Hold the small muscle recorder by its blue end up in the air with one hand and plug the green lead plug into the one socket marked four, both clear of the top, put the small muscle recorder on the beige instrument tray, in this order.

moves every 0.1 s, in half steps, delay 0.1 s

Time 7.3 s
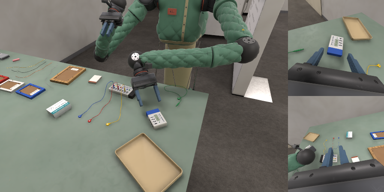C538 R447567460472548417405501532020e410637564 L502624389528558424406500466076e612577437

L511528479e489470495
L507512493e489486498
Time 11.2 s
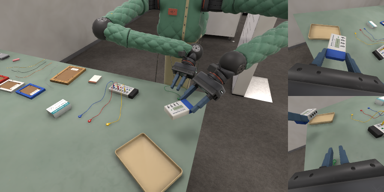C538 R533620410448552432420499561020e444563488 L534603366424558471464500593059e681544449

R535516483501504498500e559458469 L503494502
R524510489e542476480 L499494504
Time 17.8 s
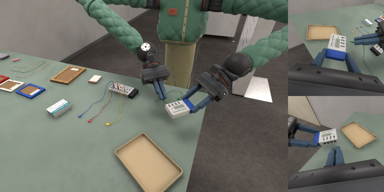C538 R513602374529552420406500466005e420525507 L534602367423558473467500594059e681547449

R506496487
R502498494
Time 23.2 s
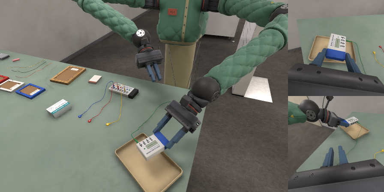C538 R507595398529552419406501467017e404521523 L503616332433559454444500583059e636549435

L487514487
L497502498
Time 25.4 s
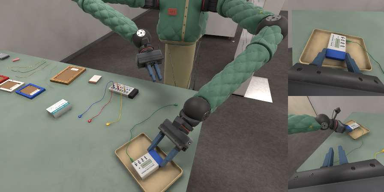C538 R508594398529552419406501467017e405522523 L502629330433558453442500582059e631556434

hold
hold
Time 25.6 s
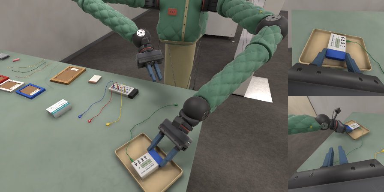C538 R508595398529552419406501467017e405522523 L502629330433558453442500582059e631556434

L499496504500500500513
hold
hold
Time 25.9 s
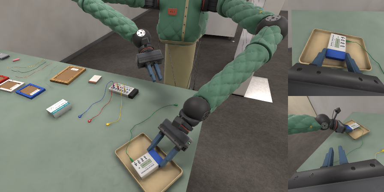C538 R508595398529552419406501467017e405522523 L502629330433558453443500582072e631557434

hold
L501492506
R501496503 L503480507
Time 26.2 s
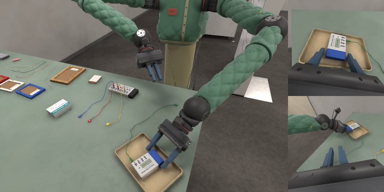C538 R508595398529552419406501467017e405522523 L501629330433558453443500582072e631557434

L507464507
L511444512
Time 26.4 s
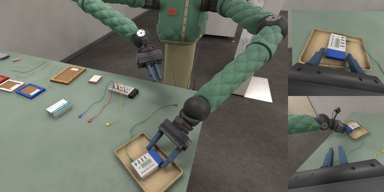C538 R508595398529552419406501467017e405522523 L502627330433558453443500582072e632555435

L520430518
L531424525
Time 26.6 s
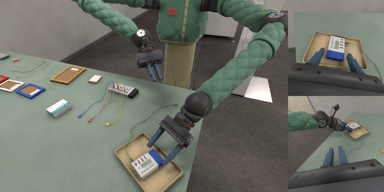C538 R508594398529552419406501467017e405522523 L504620331433558453442500582072e635550435

L540420531
L541426532
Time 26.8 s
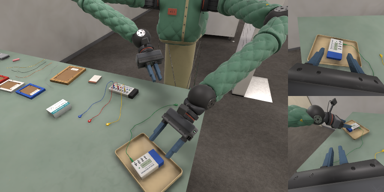C538 R508594398529552419406501467017e404522523 L508612334433558453442500582072e641544436

L535438530
L526456522e517488504
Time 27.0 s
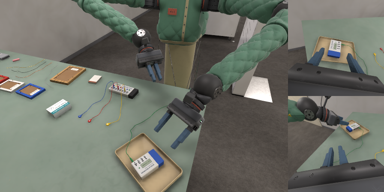C538 R508594398529552419406501467017e404522523 L512605337433558453442500582072e647539437

L516470515
L505484511500500500500
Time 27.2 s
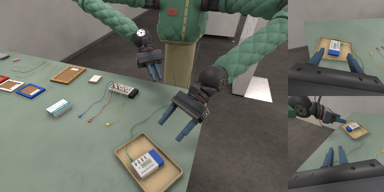C538 R508595398529552419406501467017e405522523 L514602338433558453442500582072e649536438

hold
hold
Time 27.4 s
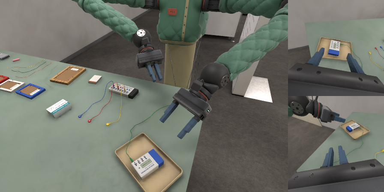C538 R508595398529552419406501467017e405522523 L514602338433558453442500582072e649536438

hold
hold
L501496506
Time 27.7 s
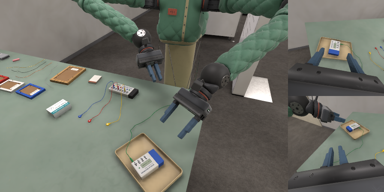C538 R508594398529552419406501467017e405522523 L514602338433558453442500582072e650536438

hold
hold
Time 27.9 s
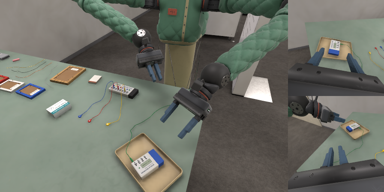C538 R508594398529552419406501467017e405522523 L514602339433558453442500582072e650536438

L499496504
hold
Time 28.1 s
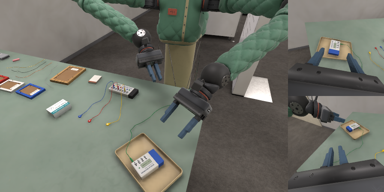C538 R508594398529552419406501467017e405522523 L514602339433558453442500582072e650536438

hold
hold
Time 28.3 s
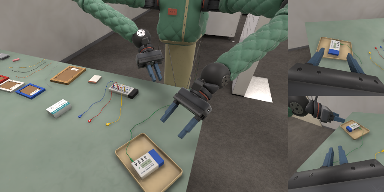C538 R508594398529552419406501467017e405522523 L514602339433558453442500582072e650536438

hold
hold
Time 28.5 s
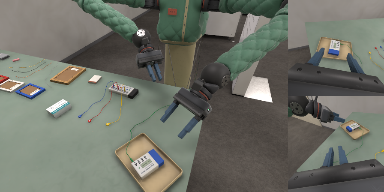C538 R508594398529552419406501467017e405522523 L514602339433558453442500582072e650536438

done
